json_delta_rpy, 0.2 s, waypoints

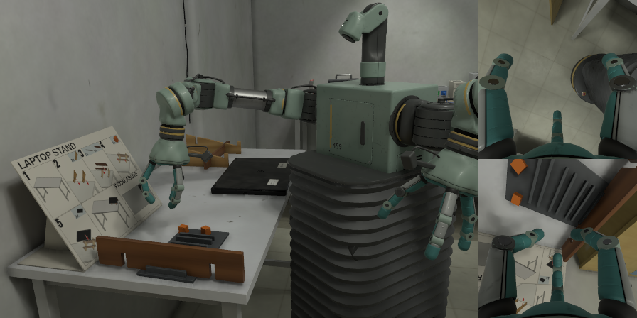R 589 -119 892, 20 1 -98, 77 62 16, 49, tips 0 -33 146, 28 16 146, -28 17 147. L 305 390 919, 31 -15 -94, 16 -97 20, 142, tips 0 82 147, 70 -41 147, -71 -41 146. Base. Camera 890 793 1245, -47 -84 -27, -87 50 -5

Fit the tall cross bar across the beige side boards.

{"right": {"position": {"x": 24.3, "y": 65.5, "z": -15.3}, "rotation": {"roll": -6.5, "pitch": 0.5, "yaw": 1.5}, "thumb": {"thumb_x": 0.0, "thumb_y": -0.7, "thumb_z": 0.2}, "index": {"index_x": 0.3, "index_y": 0.1, "index_z": 0.1}, "middle": {"middle_x": -0.3, "middle_y": 0.1, "middle_z": 0.1}}, "left": {"position": {"x": -0.1, "y": 0.2, "z": -0.1}, "thumb": {"thumb_x": 0.0, "thumb_y": -0.1, "thumb_z": 0.0}, "index": {"index_x": 0.3, "index_y": 0.3, "index_z": 0.0}, "middle": {"middle_x": 0.0, "middle_y": -0.1, "middle_z": -0.1}}, "base": {"forward": -0.1, "left": 0.0, "turn_left": 0.0}}
